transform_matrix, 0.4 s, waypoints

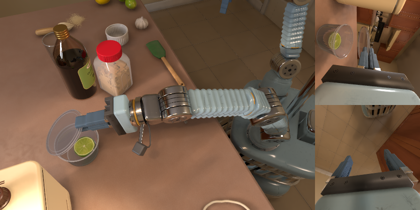R 424 -202 928, 0 0 -100, 0 100 0, 94. L 585 666 1057, 85 49 -19, 17 10 98, 6. Camera 303 863 1534, 24 -54 -81, -91 -40 0
right matrix: -1.000 0.000 -0.002 0.424 0.000 1.000 -0.001 -0.202 0.002 -0.001 -1.000 0.928; gripper: 0.094
left matrix: -0.502 0.167 0.849 0.585 0.865 0.101 0.492 0.666 -0.003 0.981 -0.195 1.057; gripper: 0.006

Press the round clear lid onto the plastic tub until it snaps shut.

right matrix: -1.000 0.000 -0.001 0.424 0.000 1.000 0.000 -0.202 0.001 0.000 -1.000 0.928
left matrix: -0.501 0.166 0.849 0.570 0.865 0.100 0.491 0.657 -0.004 0.981 -0.194 0.999; gripper: 0.007
